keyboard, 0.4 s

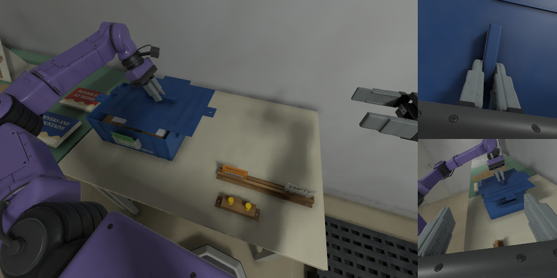R 313 237 268, -92 7 39, 40 15 91, 94. L -182 411 521, 43 89 -14, -32 0 -95, 16. Base. Head 25 52. Camera 615, 0 79 62, 100 0 0

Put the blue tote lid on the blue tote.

L> a69 f7 w9 x16
